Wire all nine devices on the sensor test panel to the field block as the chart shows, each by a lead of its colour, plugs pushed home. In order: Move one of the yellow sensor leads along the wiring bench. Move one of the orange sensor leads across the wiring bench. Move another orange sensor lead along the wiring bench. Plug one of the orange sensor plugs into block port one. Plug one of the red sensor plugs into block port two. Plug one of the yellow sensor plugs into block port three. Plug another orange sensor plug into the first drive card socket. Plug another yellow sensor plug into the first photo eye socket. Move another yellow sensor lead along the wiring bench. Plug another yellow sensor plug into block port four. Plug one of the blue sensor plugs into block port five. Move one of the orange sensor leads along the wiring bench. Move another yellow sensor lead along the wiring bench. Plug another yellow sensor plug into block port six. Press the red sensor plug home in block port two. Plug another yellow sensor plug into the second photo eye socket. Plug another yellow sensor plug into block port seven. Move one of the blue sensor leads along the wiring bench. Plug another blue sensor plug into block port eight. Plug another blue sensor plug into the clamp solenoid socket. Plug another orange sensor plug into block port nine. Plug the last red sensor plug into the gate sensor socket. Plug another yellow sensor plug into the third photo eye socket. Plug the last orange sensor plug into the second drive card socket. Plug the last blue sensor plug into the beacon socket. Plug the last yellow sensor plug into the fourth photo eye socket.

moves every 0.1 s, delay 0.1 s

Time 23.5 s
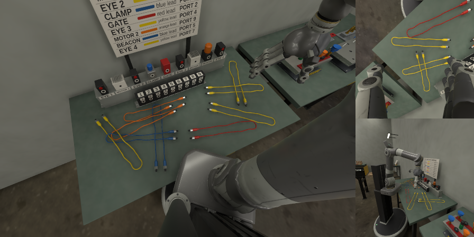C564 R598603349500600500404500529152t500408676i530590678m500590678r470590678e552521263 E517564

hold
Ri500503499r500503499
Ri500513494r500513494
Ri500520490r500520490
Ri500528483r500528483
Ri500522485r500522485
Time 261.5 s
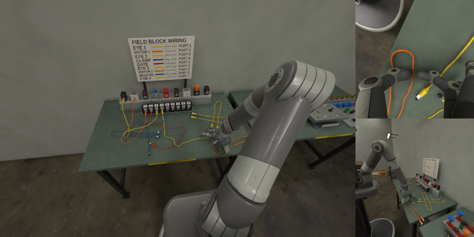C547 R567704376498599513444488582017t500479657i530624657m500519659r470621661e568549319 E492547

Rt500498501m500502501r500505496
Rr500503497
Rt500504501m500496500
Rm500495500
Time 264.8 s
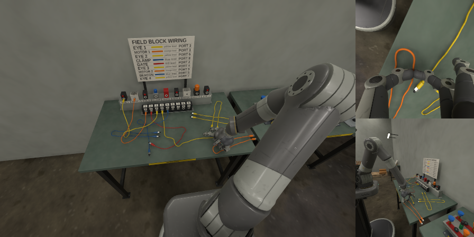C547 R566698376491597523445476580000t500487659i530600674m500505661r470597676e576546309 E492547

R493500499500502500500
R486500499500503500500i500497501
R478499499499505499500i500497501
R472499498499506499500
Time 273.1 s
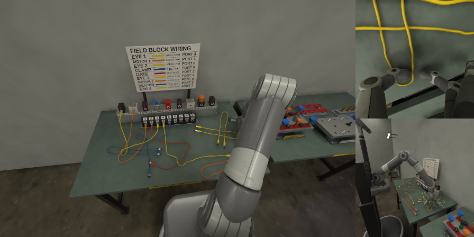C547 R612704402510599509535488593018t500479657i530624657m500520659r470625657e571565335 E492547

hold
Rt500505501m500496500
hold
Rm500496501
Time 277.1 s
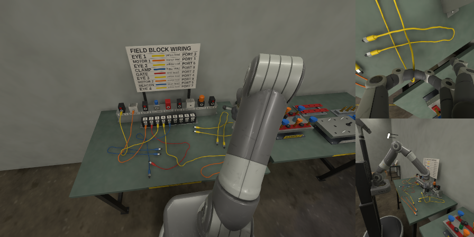C547 R596670401517597518549476583000t500487659i530595676m500506661r470595676e550542318 E492547

R487453500500508500500
R489452500500508500500
R490451500499508500500
R491451500499508500500
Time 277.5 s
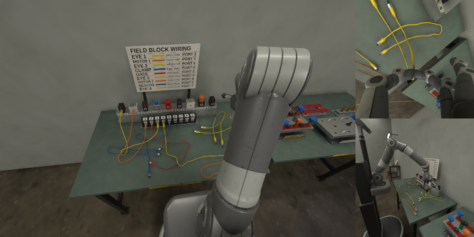C547 R590649401519597517559475577000t500487659i530595676m500506661r470595676e543536309 E492547

R490451500499508500500
R490451500499508500500
R490451500499508500500
R490451500499508500500
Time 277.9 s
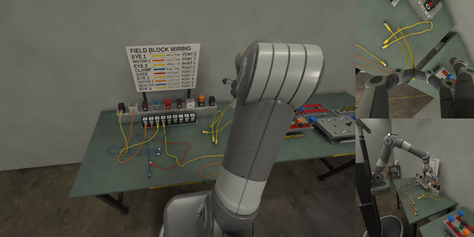C547 R586627401521597514568475569000t500488659i530595676m500506661r470595676e539532302 E492547

R490452501499508500500
R491453501499508500500
R492458500499507500500
R493465500499506500500
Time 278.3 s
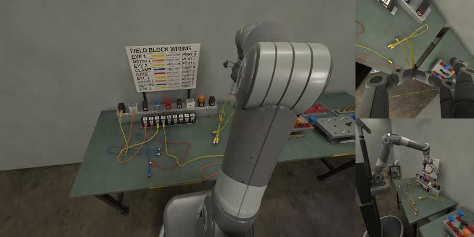C547 R582609400522597511575476561000t500488659i530595676m500506661r470595676e538531299 E492547

R495474500500504500500
R497483501500502500500
R499491500499501500500
hold
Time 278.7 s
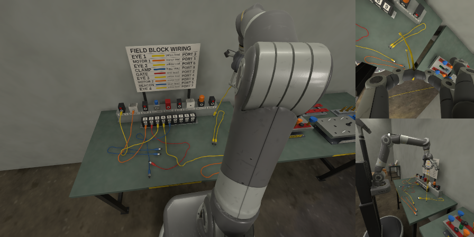C547 R580598400523597510578476557000t500488659i530595676m500506661r470595676e537531299 E492547

hold
hold
hold
hold
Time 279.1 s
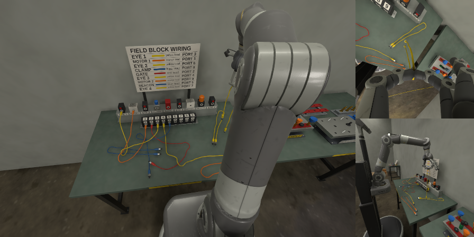C547 R580599400523597509578476557000t500488659i530595676m500506661r470595676e537531299 E492547

hold
hold
hold
hold
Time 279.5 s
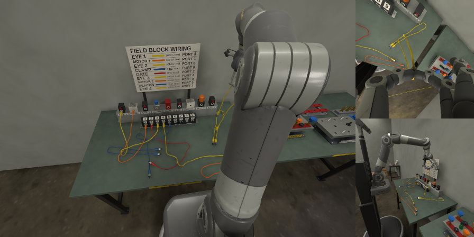C547 R580599400523597509578476557000t500488659i530595676m500506661r470595676e537531299 E492547

hold
hold
hold
hold
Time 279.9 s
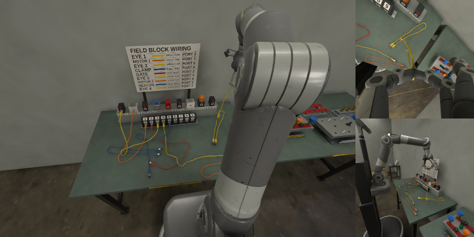C547 R580599400523597509578476557000t500488659i530595676m500506661r470595676e537531299 E492547

hold
hold
hold
hold
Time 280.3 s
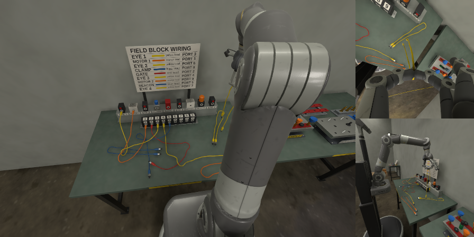C547 R580599400523597509578476557000t500488659i530595676m500506661r470595676e537531299 E492547

hold
hold
hold
hold
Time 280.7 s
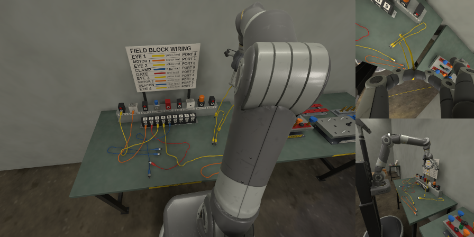C547 R580599400523597509578476557000t500488659i530595676m500506661r470595676e537531299 E492547

hold
hold
hold
hold
